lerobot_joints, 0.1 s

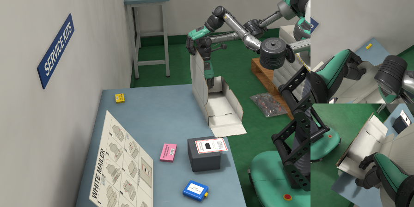R joints 49 16 -45 72 57 -90 -61, 506 -79 905, 5 -32 -95, -12 94 -33, 37, tips 15 16 124, 24 67 125, 7 69 124, -10 40 64, -21 39 58. L joints 80 14 -73 86 37 -83 65, 580 -42 1113, 14 -1 -99, -99 2 -14, 0, tips 15 -40 123, 21 -52 125, 3 -49 125, -12 -47 121, -27 -50 108. Torso joints 352. Base. Camera 710 1475 1830, 4 -83 -55, -100 0 -7
{"right_j1.pos": 48.9, "right_j2.pos": 16.3, "right_j3.pos": -45.5, "right_j4.pos": 71.8, "right_j5.pos": 57.2, "right_j6.pos": -89.9, "right_j7.pos": -61.4, "right_grip.pos": 38, "right_thumb_x.pos": 15.0, "right_thumb_y.pos": 16.4, "right_thumb_z.pos": 124.1, "right_index_x.pos": 23.6, "right_index_y.pos": 66.8, "right_index_z.pos": 125.1, "right_middle_x.pos": 6.6, "right_middle_y.pos": 69.4, "right_middle_z.pos": 124.4, "right_ring_x.pos": -10.0, "right_ring_y.pos": 40.3, "right_ring_z.pos": 63.8, "right_little_x.pos": -21.0, "right_little_y.pos": 39.2, "right_little_z.pos": 57.8, "left_j1.pos": 80.4, "left_j2.pos": 14.3, "left_j3.pos": -73.2, "left_j4.pos": 85.8, "left_j5.pos": 36.9, "left_j6.pos": -83.4, "left_j7.pos": 65.0, "left_grip.pos": 0, "left_thumb_x.pos": 15.5, "left_thumb_y.pos": -39.5, "left_thumb_z.pos": 123.0, "left_index_x.pos": 20.8, "left_index_y.pos": -51.9, "left_index_z.pos": 124.6, "left_middle_x.pos": 3.0, "left_middle_y.pos": -49.2, "left_middle_z.pos": 124.8, "left_ring_x.pos": -12.4, "left_ring_y.pos": -47.2, "left_ring_z.pos": 121.0, "left_little_x.pos": -26.9, "left_little_y.pos": -49.8, "left_little_z.pos": 108.3, "t1.pos": 352.3, "forward.pos": 0.0, "left.pos": 0.0, "turn_left.pos": 0.0}

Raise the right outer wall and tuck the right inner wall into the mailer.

{"right_j1.pos": 49.2, "right_j2.pos": 16.3, "right_j3.pos": -46.0, "right_j4.pos": 71.8, "right_j5.pos": 56.5, "right_j6.pos": -90.3, "right_j7.pos": -61.0, "right_grip.pos": 23, "right_thumb_x.pos": 16.0, "right_thumb_y.pos": 25.9, "right_thumb_z.pos": 123.1, "right_index_x.pos": 22.6, "right_index_y.pos": 59.8, "right_index_z.pos": 124.1, "right_middle_x.pos": 5.6, "right_middle_y.pos": 63.5, "right_middle_z.pos": 123.4, "right_ring_x.pos": -10.0, "right_ring_y.pos": 40.4, "right_ring_z.pos": 63.6, "right_little_x.pos": -21.1, "right_little_y.pos": 39.2, "right_little_z.pos": 57.1, "left_j1.pos": 80.4, "left_j2.pos": 14.2, "left_j3.pos": -73.2, "left_j4.pos": 85.8, "left_j5.pos": 36.9, "left_j6.pos": -83.4, "left_j7.pos": 65.0, "left_grip.pos": 0, "left_thumb_x.pos": 17.6, "left_thumb_y.pos": -75.6, "left_thumb_z.pos": 101.9, "left_index_x.pos": 18.9, "left_index_y.pos": -30.8, "left_index_z.pos": 113.4, "left_middle_x.pos": 5.7, "left_middle_y.pos": -35.2, "left_middle_z.pos": 115.8, "left_ring_x.pos": -11.4, "left_ring_y.pos": -42.3, "left_ring_z.pos": 118.2, "left_little_x.pos": -26.4, "left_little_y.pos": -49.5, "left_little_z.pos": 108.5, "t1.pos": 352.3, "forward.pos": 0.0, "left.pos": 0.0, "turn_left.pos": 0.0}
